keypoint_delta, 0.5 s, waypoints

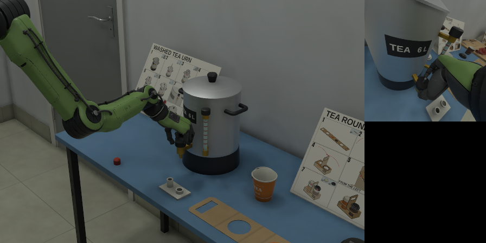R -12 892 1649, 4 97 25, 99 0 -16, 27, tips 15 18 124, 16 74 125, 6 45 69, -10 42 62. Base. Camera 1026, 0 44 90, 100 1 0

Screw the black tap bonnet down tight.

R500500500522500497478500504t486517500i514483499m500500499r500500500 B500500500
